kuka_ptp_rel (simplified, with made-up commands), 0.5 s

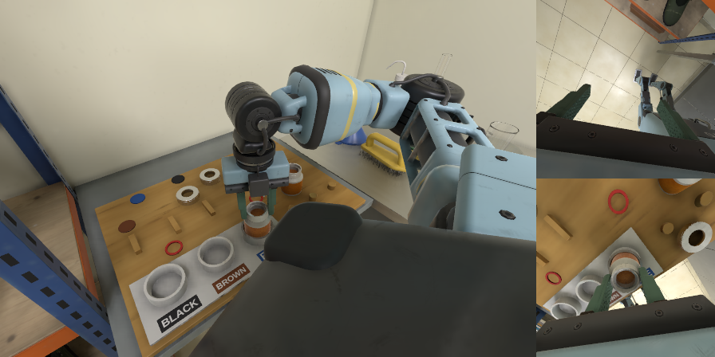R joints 112 79 -82 133 -85 95 -81, 349 -342 90, -1 0 -100, -71 -71 0, 43. L joints 44 126 13 130 -41 93 -142, 261 344 294, 0 0 -100, 0 -100 0, 110. Torso joints 442. Base. Head -56 40. Camera 141 -71 454, 43 -64 -64, -83 -55 0

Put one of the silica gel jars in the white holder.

R: PTP_REL {A1 -0.45, A2 -0.03, A3 -0.22, A4 0.02, A5 -0.50, A6 -0.42, A7 -0.47}
R: GRIP(66.5)
